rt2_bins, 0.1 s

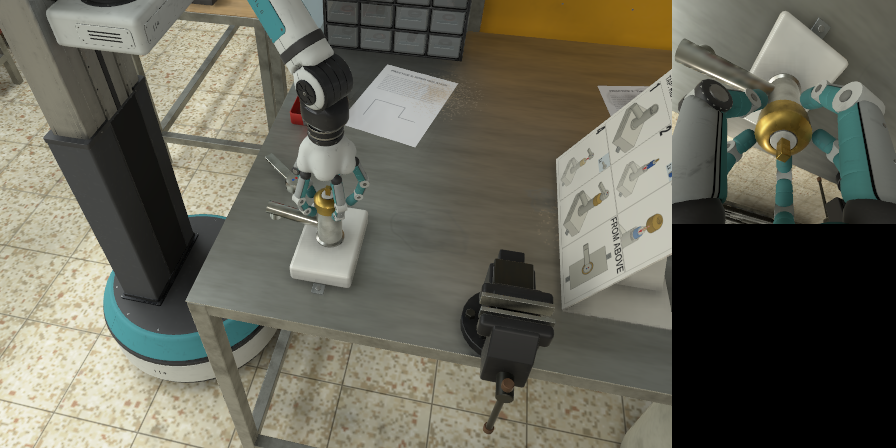R 587 -299 144, 0 0 -100, 94 -34 0, 61, tips 0 -38 146, 36 -12 146, 23 32 146, -22 31 146, -36 -11 146. Base. Camera 787 -995 878, -17 65 -74, 97 24 -2

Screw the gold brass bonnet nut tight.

0 128 128 128 128 128 168 156 128 128 128 128 128 128 128 128 128 128 128 128 128 128 128 128 128 128
